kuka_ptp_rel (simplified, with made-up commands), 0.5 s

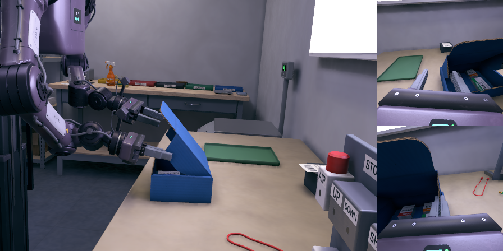R joints 11 39 -93 101 84 -20 32, 407 -154 127, 98 -3 -20, -4 -100 -4, 2. L joints -16 41 -66 120 61 -10 4, 368 104 175, 95 -14 -27, -18 -97 -13, 60. Torso joints 896. Base. Camera 415 -1121 408, 4 98 -20, 100 -3 6

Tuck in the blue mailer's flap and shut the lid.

R: GRIP(0.5)
L: PTP_REL {A1 6.43, A2 20.37, A3 4.54, A4 13.97, A5 -17.17, A6 -14.08, A7 0.41}
